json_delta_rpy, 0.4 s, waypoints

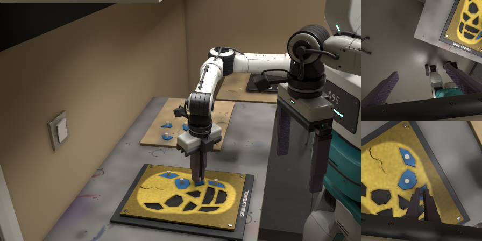R 490 -135 44, 3 -11 -99, -93 -37 1, 10. L 374 234 289, 0 0 -100, 0 -100 0, 128. Base. Camera 754 873 779, -19 -87 -46, -97 24 -6

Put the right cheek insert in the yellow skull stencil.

{"right": {"position": {"x": -0.2, "y": 0.0, "z": -5.7}, "grip": 0.18}, "left": {"position": {"x": 0.1, "y": 0.0, "z": 0.0}}, "base": {"forward": -0.1, "left": 0.1, "turn_left": 0.0}}
